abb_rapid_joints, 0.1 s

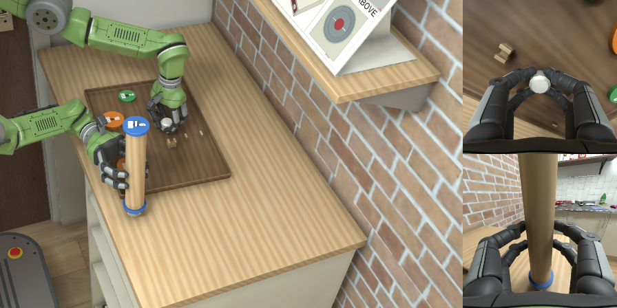R joints -29 -32 53 49 47 126 -25, 405 -299 137, 31 -95 3, -95 -31 0, 38, tips 19 -27 146, 18 27 146, -18 27 146, -18 -27 146. L joints -26 40 14 28 150 98 118, 585 -50 23, 0 0 -100, -53 85 0, 9, tips 19 12 145, 18 -13 145, -18 -13 145, -18 13 145. Torso joints 828. Base. Camera 55 -1283 1272, 37 60 -71, 90 -41 12
T_ROB_R: MoveAbsJ [-29.1,-31.5,52.8,48.7,47.5,126.0,-24.6], vmax, fine, tool0;
T_ROB_R: g_MoveTo 37.6;
T_ROB_R: Set_thumb [18.9,-26.5,146.0];
T_ROB_R: Set_index [18.4,27.1,145.9];
T_ROB_R: Set_middle [-18.4,27.1,146.0];
T_ROB_R: Set_ring [-18.4,-26.6,146.1];
T_ROB_L: MoveAbsJ [-26.2,39.9,14.0,27.7,150.2,97.8,118.2], vmax, fine, tool0;
T_ROB_L: g_MoveTo 9.3;
T_ROB_L: Set_thumb [18.9,12.3,145.3];
T_ROB_L: Set_index [18.4,-13.0,145.4];
T_ROB_L: Set_middle [-18.4,-12.9,145.5];
T_ROB_L: Set_ring [-18.4,13.2,145.4];
Set_torso [828.5];
Set_base [0.0,0.0,0.0];

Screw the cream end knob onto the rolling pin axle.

T_ROB_R: MoveAbsJ [-28.9,-31.3,52.7,48.4,48.0,126.0,-24.6], vmax, fine, tool0;
T_ROB_R: g_MoveTo 22.9;
T_ROB_R: Set_thumb [18.5,0.4,135.0];
T_ROB_R: Set_index [17.4,-9.9,128.9];
T_ROB_R: Set_middle [-19.4,-8.9,130.0];
T_ROB_R: Set_ring [-19.4,9.4,130.1];
T_ROB_L: MoveAbsJ [-26.2,40.2,13.8,27.5,150.2,97.7,118.2], vmax, fine, tool0;
T_ROB_L: g_MoveTo 0.0;
T_ROB_L: Set_thumb [17.9,-9.7,133.3];
T_ROB_L: Set_index [18.4,19.0,126.4];
T_ROB_L: Set_middle [-18.4,19.1,126.5];
T_ROB_L: Set_ring [-18.4,-18.8,126.4];
Set_base [0.1,0.0,0.0];
